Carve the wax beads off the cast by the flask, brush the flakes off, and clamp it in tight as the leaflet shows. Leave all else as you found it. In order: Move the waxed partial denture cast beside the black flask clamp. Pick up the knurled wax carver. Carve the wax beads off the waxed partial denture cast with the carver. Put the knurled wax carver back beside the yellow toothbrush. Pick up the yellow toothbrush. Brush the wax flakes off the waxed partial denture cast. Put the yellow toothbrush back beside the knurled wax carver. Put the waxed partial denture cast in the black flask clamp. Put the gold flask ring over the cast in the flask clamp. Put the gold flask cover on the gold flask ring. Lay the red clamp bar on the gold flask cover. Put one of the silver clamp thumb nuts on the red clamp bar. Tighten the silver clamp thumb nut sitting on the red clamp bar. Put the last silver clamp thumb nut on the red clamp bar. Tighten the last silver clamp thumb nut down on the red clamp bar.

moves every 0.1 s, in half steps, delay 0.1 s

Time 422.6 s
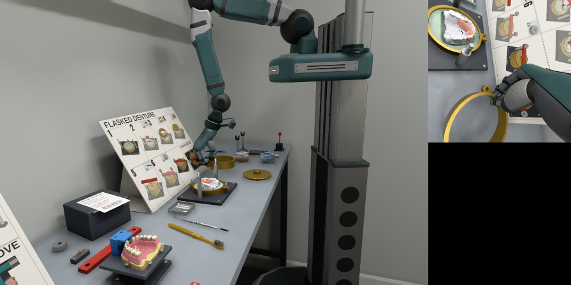C512 R493572508521595524409528469000t516541624i522555625m504555625e495425508

R500476502
R500490502
hold
hold
hold
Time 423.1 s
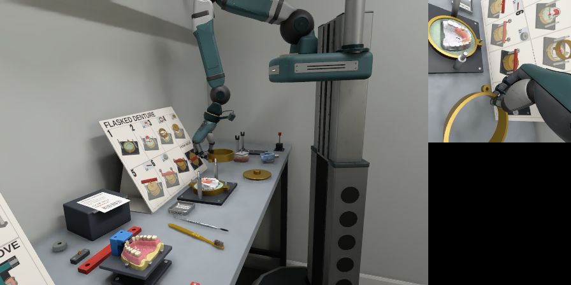C512 R493568508521595524409528469000t516541624i522555625m504555625e497422508

hold
R502498504
hold
hold
hold
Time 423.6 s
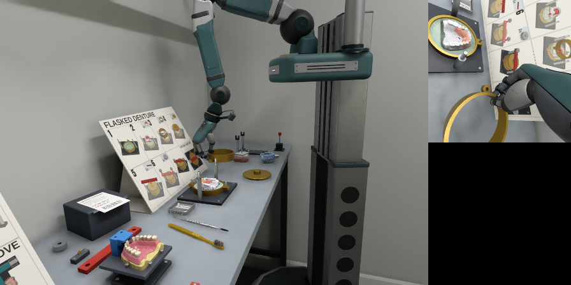C512 R493568509521595524409528469000t516541624i522555625m504555625e497422509

B497500496
B490500485
B479501469
R504496504 B469501454
B461502443
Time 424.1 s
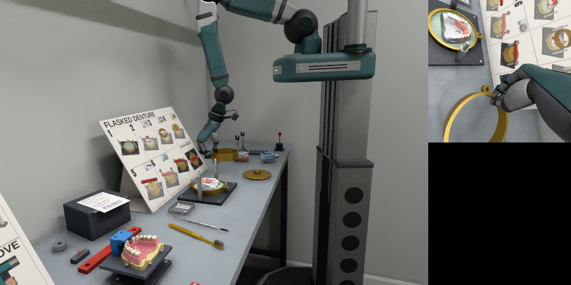C512 R501568516523595522407528477000t516541624i522555625m504555625e505422516

R504498502500500498500 B455503434
B452503429
R502498504 B452503431
B455503435
R500498502 B460502442
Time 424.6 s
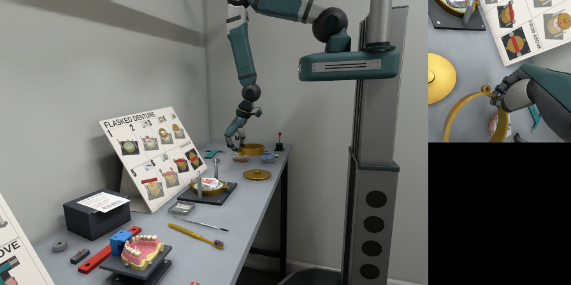C512 R531568534529595516404529501000t516541624i522555625m504555625e535422533

B468502455
R498498502500500498500 B478501469
B490501485
R498498502
hold
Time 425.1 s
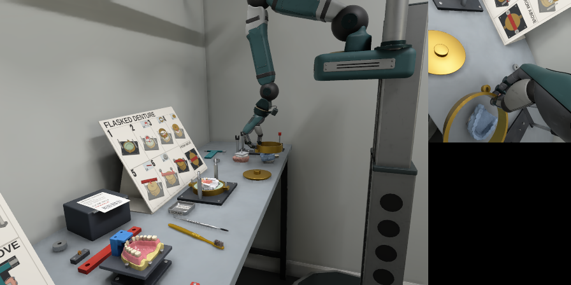C512 R544568538530595513405529511000t516541624i522555625m504555625e547422536

hold
hold
hold
R500498502i498477488
hold
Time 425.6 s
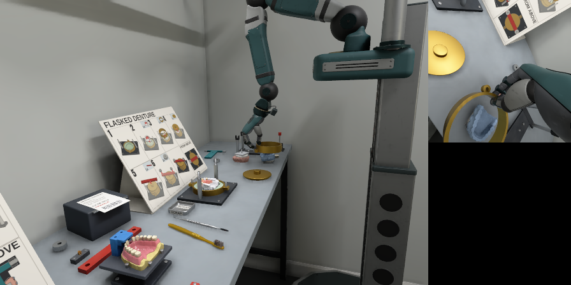C512 R544568538530595513405529511000t516541624i521555625m504555625e547422537

hold
R498476502 B500500500
R494456504
R494444504
R494442504
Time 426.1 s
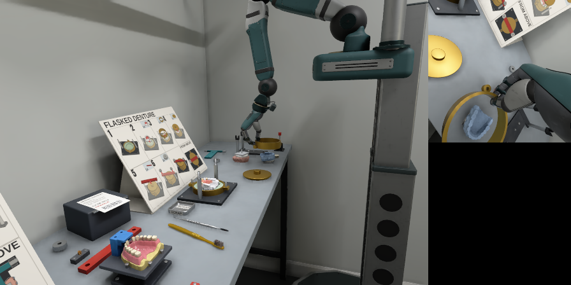C512 R543561538530595513405529511000t516541624i520555625m504555625e550414535

R494448506
R494460506
R498476504
hold
hold
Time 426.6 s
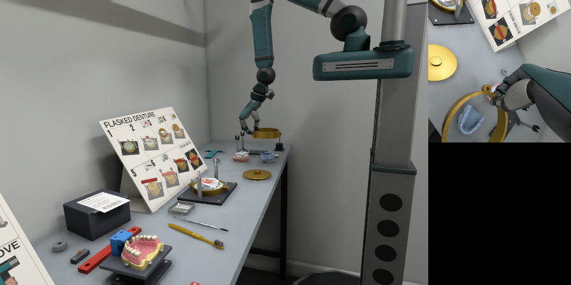C512 R542552539530595513405529511000t516541624i520555625m504555625e555406532

hold
B500500499
B499500495
B498500488
B497500481
B497500476
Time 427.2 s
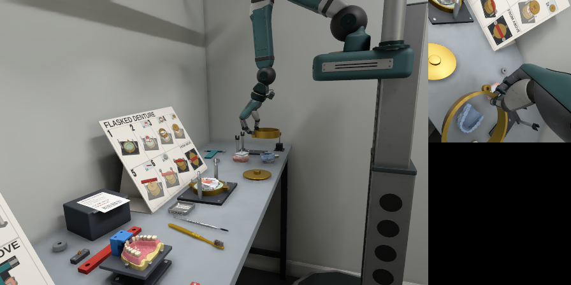C512 R543552541530595512405529513000t516541624i520555625m504555625e557406534

R502498502 B496500470
B495500464
Rt503533482m501489495 B494500458
B493500454
B493500448
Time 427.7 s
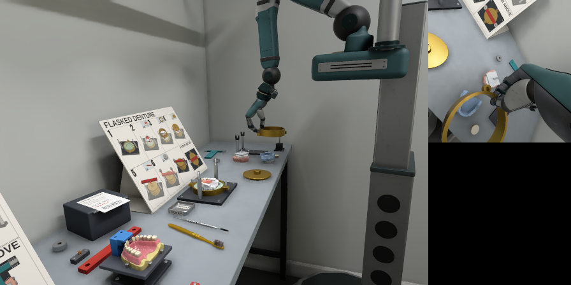C512 R552552551532595508408529525000t516541624i520555625m505555625e566406543

R502498502 B492500443
B491501439
B491501435
B491501431
B490501427
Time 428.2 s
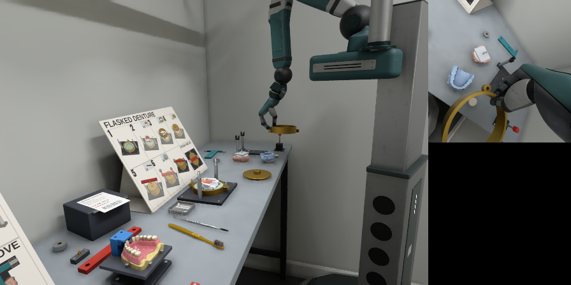C512 R571552564532595501416529545000t516541624i520555625m506555625e583406554

B489501424
B489501422
B488501419
B488501417
B488501415
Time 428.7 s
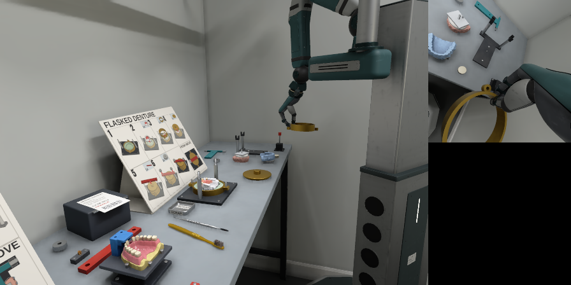C512 R598553575531595491432529568000t516541624i520555625m506555625e607406562

B488501415
B488501414
R504496500 B488501414
B488501414
R504498500 B488501414
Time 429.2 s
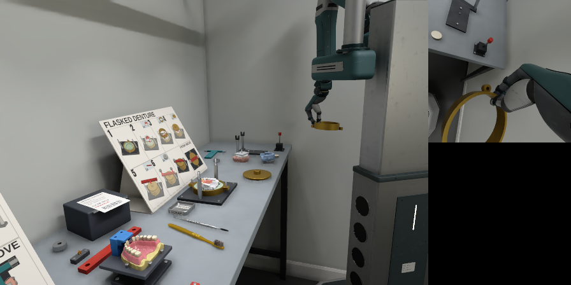C512 R631552577527595482457529586000t516541624i520555625m506555625e635406562

B488501415
B489501417
B489501420
B489502422
B489501425
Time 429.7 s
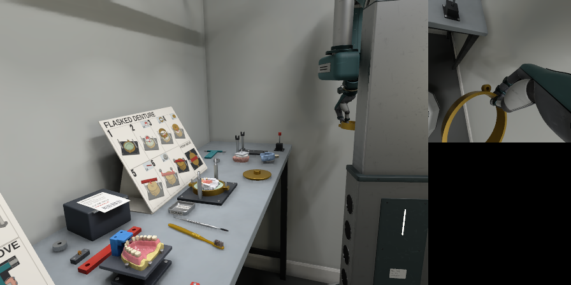C512 R661553570520595474486529595000t516541624i520555625m506555625e661406554

B490501429
B491501432
B491501435
B492501440
B492501445
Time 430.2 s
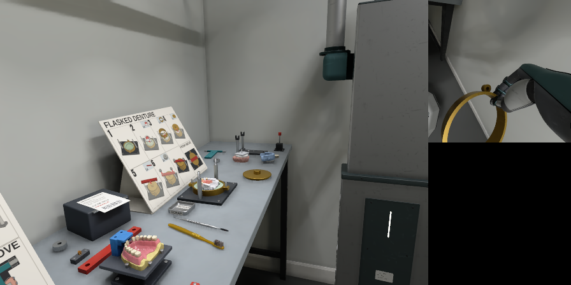C512 R684553556513595470510529595000t516541624i520555625m506555625e679406542

B493501450
R500498500 B494501456
B495501461
B495501466
B496501472
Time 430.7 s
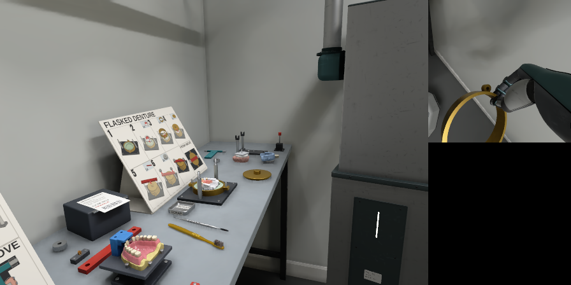C512 R696553545507595468526529592000t516541624i520555625m506555625e688406532

B497501478
B498501484
R500498500t502533482m499488494 B499501490
hold
B497501500
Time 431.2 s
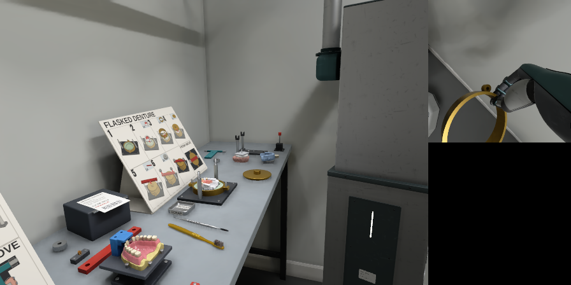C512 R700553540505595468532529590000t516541624i520555625m504554625e691406528

B491501502
B484501505
B477501509
B471501513
B465500517
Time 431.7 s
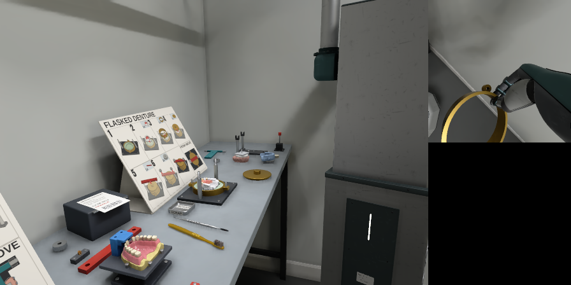C512 R696553534505595468532529590000t516541624i520555625m503554625e685406521

B460500521
R500496498 B454499521
R500496498 B449499522
B445498522
B441498522
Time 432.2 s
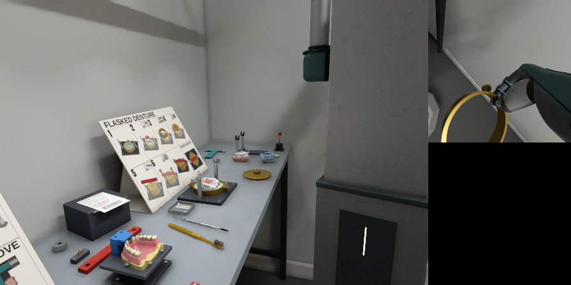C512 R677553518507595468528529591000t516541624i520555625m503554625e665406504

B437497521
B433497521
B430497520
B429497518
Rt501533482i499477488m502490495 B427497518
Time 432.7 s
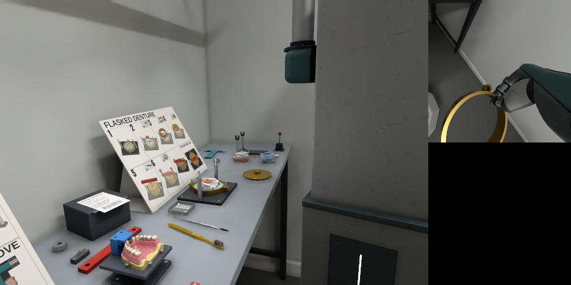C512 R650552494509595469522529593000t516541624i520555625m503554625e639406479

B426497517
B425497516
Ri498478489m500488494 B425498515
B426498515
B428498516
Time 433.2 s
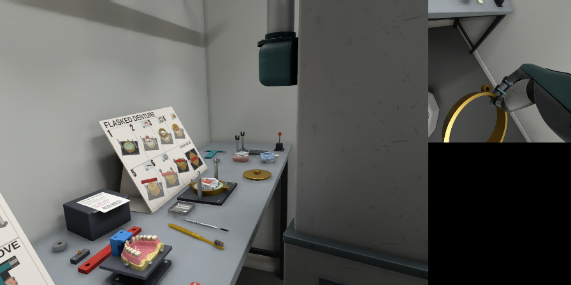C512 R622552464511595469515529595000t516541624i521554625m504554625e613406448

B430498516
B431498514
B434498513
B438498512
B442499511
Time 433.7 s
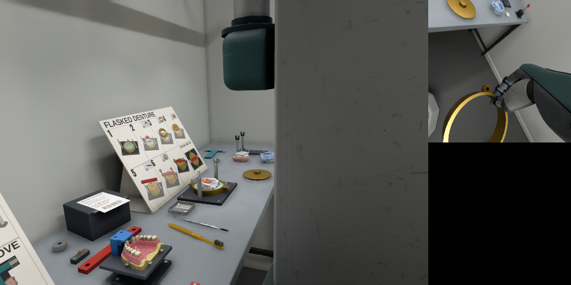C512 R599552435513595470509529595000t515541624i521554625m503554625e591406419

B446499511
B451499511
B456499510
B461499507
B467499506
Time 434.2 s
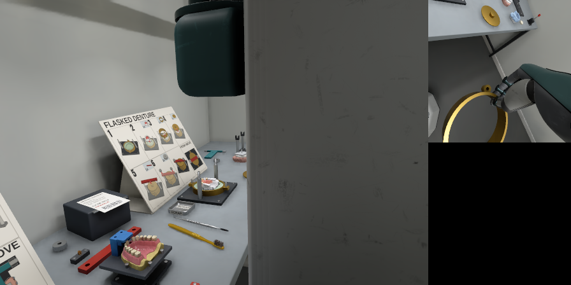C512 R583552413514595471505529596000t515541624i521554625m503554625e576406397

B473499504
B479499502
B486499500
B493500500
hold
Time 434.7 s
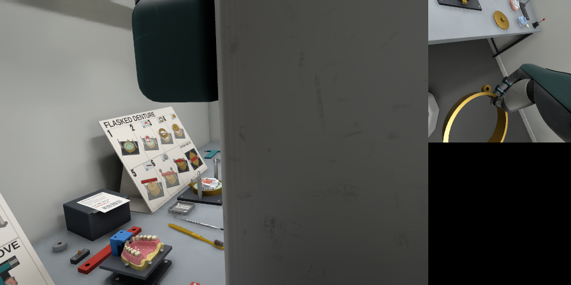C512 R577552402515595471503529596000t515541624i521554625m503554625e571406388

hold
hold
hold
hold
hold
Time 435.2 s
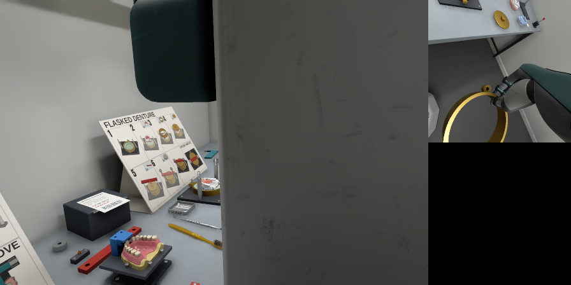C512 R577552402515595471503529596000t515541624i521554625m503554625e571406388

hold
R500498500
B502500505
B505500515
B510500528
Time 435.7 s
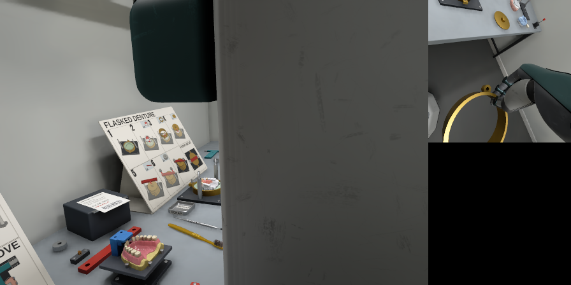C512 R576552403515595471502529596000t515541624i521554625m503554625e570406390

R500498502498500500500 B514501540
B517501551
B520501561
B524502568
B526502575
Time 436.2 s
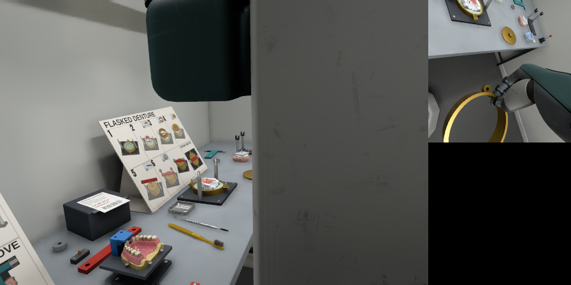C512 R562552416519595474486529595000t515541624i521554625m503554625e557406403

R500498500 B527502579
B528502582
B528503583
B528503582
B527503577
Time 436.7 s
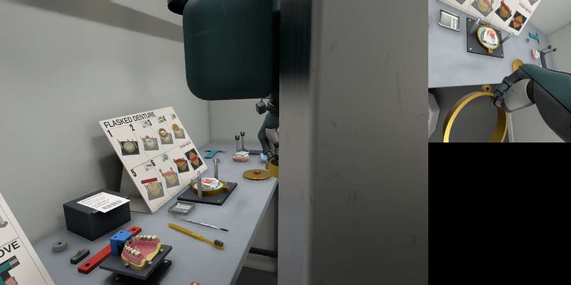C512 R534552432526595481459529587000t515541624i521554625m503554625e533406419

B525502571
B523502564
B520502556
B517501546
R502498500 B513501534
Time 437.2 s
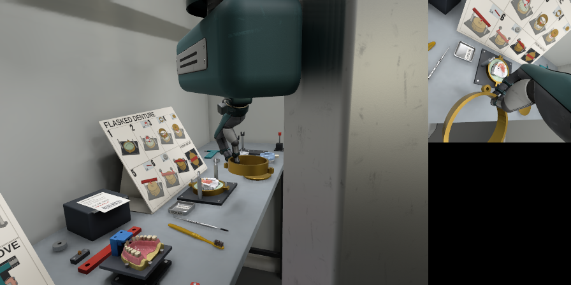C512 R508553439530595488440529574000t515541624i521554625m503554625e512406425

Ri498478488m501488493 B509501523
B504501512
R504496500
hold
hold
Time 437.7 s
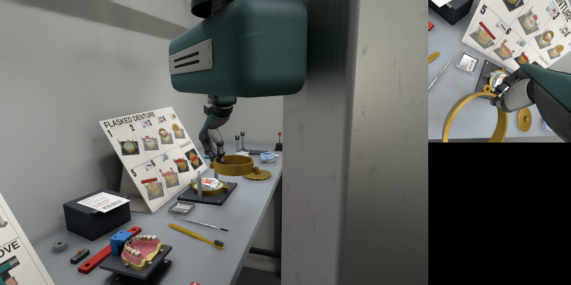C512 R502552440531595489435529571000t515541624i521554625m502553624e508406426

hold
R498498504
R487498525
R477500551498502500500
R468502570
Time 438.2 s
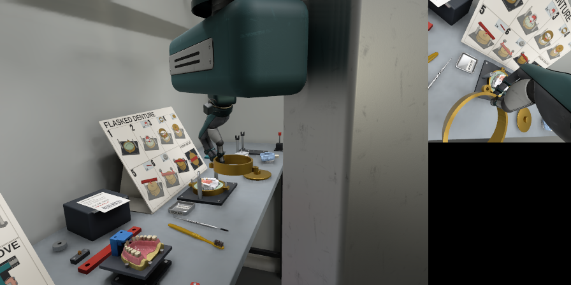C512 R500553444530595489435529571000t515541624i521554625m502553624e508406427

R463502580498502500500
R461502580498502500500
R461500580500504500500
R461500580500504502500
R463504578
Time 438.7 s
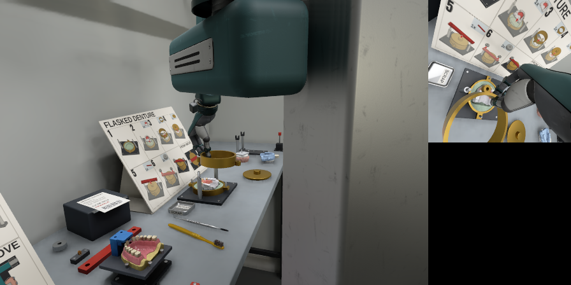C512 R490554465529595487437529572000t515541624i521554625m502553624e506412430

R472520563
R482536541500502500500
R491550520
R498556506
R500552500
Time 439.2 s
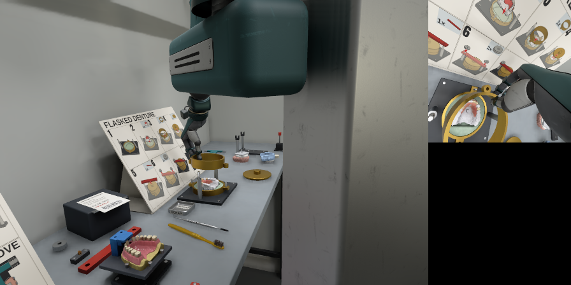C512 R484563477528595487438529573000t515541624i521554625m502553624e503424435

R502542500
R502524500
R502506500
hold
hold
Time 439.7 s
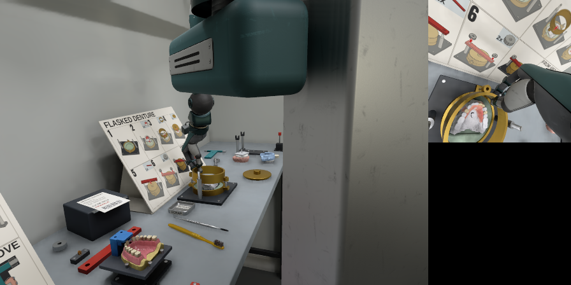C512 R484571477528595487438528573000t515541624i521554625m502553624e503430437

hold
hold
hold
R500496500
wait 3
R502502500498500498500
R502506500t500533482i498477488m503488493
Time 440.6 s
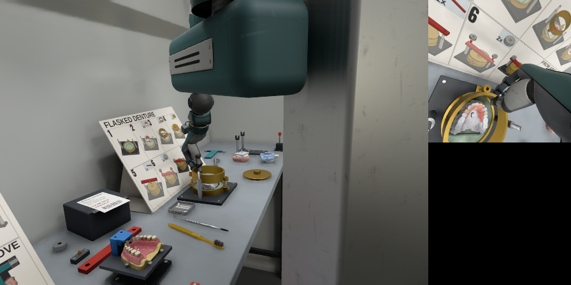C512 R484571477528595487438528573000t515541624i521554625m502553624e502430437

R502510500
R502510500
R502510500
R500510500
R500510500
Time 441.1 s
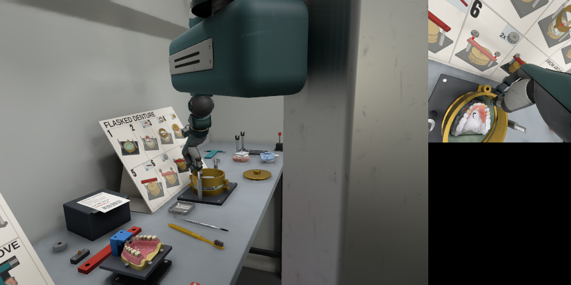C512 R484574476529595487438529573000t515541624i521554625m501553624e502433438

R502510500
hold
R502500500
hold
hold
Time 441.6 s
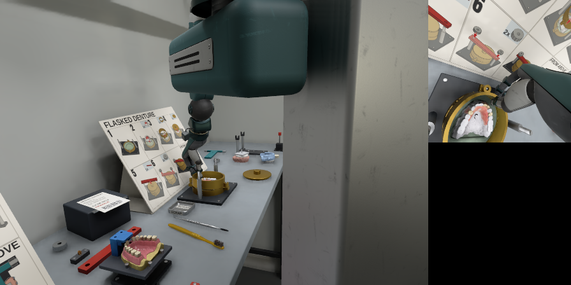C512 R484576476529595487438529573000t515541624i521554625m501552624e502434438

R502500500
R502504500500502500500t499526488i499482492m504490495
Rt499509497i499494498m501497499
Rt500499500i502501500m499501500
Rt500497500i502503500m498502499
Rt500496500i501505500m498505500
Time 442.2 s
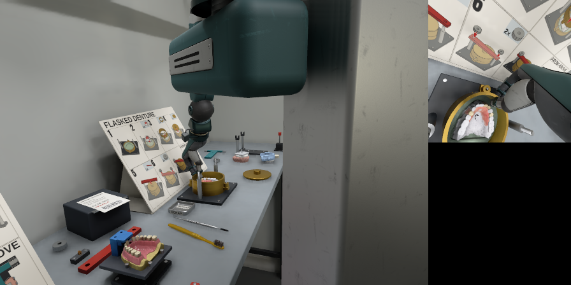C512 R484576476528595487438529573002t515539625i520556625m501554624e502435438

Rt500494499i501506500m500507500
Rt500495500i501506500m501505501
Rt500497500i501501500m502503501
Ri500499501m502501501
Rm502500501
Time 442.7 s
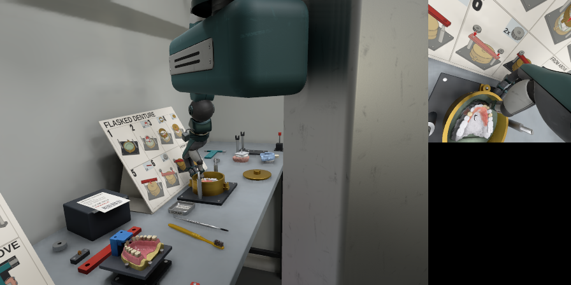C512 R484576476528595486438529573013t515534624i521562625m502561625e502435438

hold
Rt500498501m501500500
hold
hold
Rt500497501
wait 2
R500502498
hold
Rt501497500
hold
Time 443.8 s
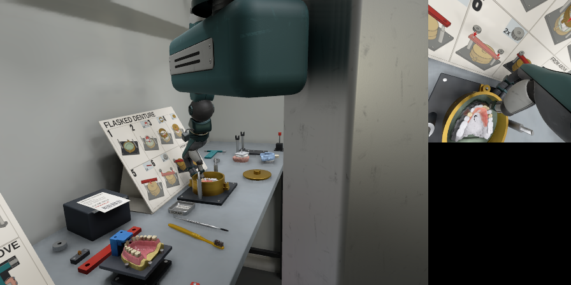C512 R484576476528595486438529573013t515533624i521561626m504561625e502435438

R500496500
R500476500t501496501
R502454498502502500500t501490501i500506500m500506500
R517442491508512506500t500482500i500518500m500516500
R535440482513524513500m500516500
R551450477517534519500m500511500
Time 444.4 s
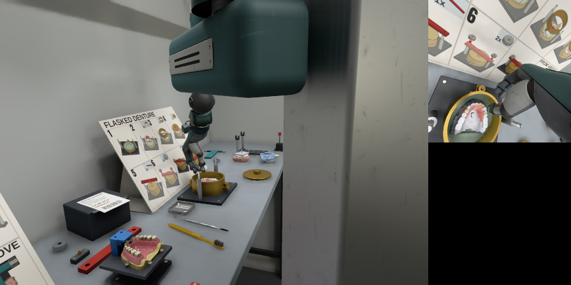C512 R486567475524596488442524578038t516520625i521572626m504572626e505423435

R558460473521538523500t500497500
R547472477517532519500m500502500
R533482484511522513500
R518492493506510506500
hold
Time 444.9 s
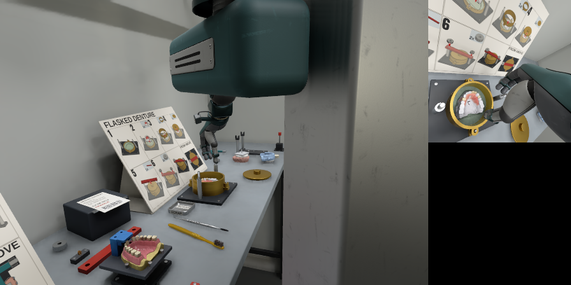C512 R497558470506600498462504593050t515514625i521579626m504579626e512417435

R502500502500500500500
hold
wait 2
Ri500502500
Rt500494501i501508501m500504501
Rt500485501i501514501m501513501
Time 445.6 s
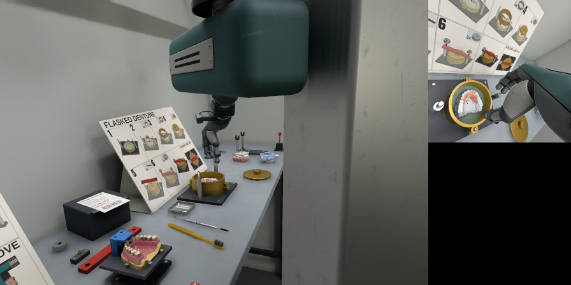C512 R497558470506600498463504593051t515514625i521580626m504580626e512417435

Rt500478499i502521499m502521500
Rt500481497i502518497m502521499
hold
Rm501506499
Ri500502500
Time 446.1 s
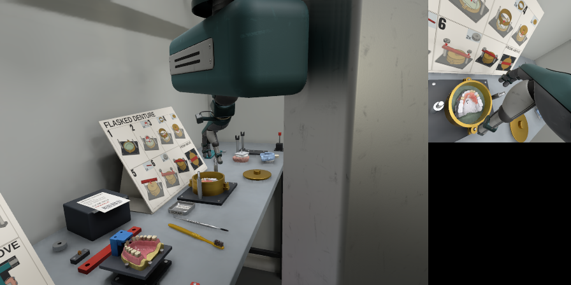C512 R497558470506600498463504593096t515489623i524605624m506605626e512417435

Rm500501500
hold
hold
R514500527500506500500t500515501i500491501m500491500
R531502556500512502500t500517501i500488501m500488500
